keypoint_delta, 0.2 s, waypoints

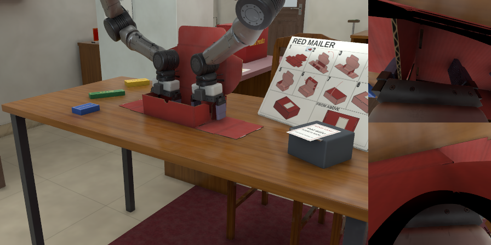R 79 383 1242, 8 100 0, 73 -6 -68, 94. L -75 390 1359, -4 100 3, 74 5 -67, 93. Base. Camera 1208, 0 32 95, 100 1 0

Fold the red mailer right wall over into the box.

R506457499519495473460505528 L498512501505500498498499503 B500500500
